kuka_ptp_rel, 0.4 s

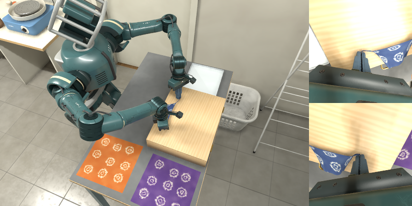R joints 112 31 -121 101 -74 59 -145, 478 -107 92, 9 15 -98, 45 -89 -10, 2. L joints 93 38 -95 102 -88 72 -143, 476 99 93, 10 -21 -97, -46 -88 15, 2. Torso joints 351. Base. Camera 708 -680 1091, -27 55 -79, 92 38 -5

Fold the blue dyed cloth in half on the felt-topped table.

R: PTP_REL {A1 -0.66, A2 -0.52, A3 0.35, A4 -1.89, A5 0.45, A6 0.38, A7 -1.28}
R: GRIP(2.7)
L: PTP_REL {A1 -0.26, A2 -0.75, A3 0.13, A4 -1.98, A5 0.27, A6 0.03, A7 -1.28}
L: GRIP(1.6)
